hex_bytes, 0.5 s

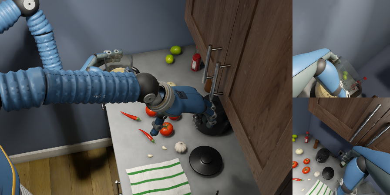R 116 1030 710, 0 100 0, 92 0 39, 154, tips 26 -17 196, 37 167 199, 7 168 200, -22 168 194. L -130 1303 1224, 98 17 11, 10 4 -99, 154, tips 27 17 196, 37 -167 198, 7 -168 200, -22 -169 194. Camera 2362, 0 78 62, 100 0 0

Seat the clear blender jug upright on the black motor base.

80080080080080080000080080080080080080080080080080080080080080080080080080009B8037A08127FF86380F8008577FF80185B800
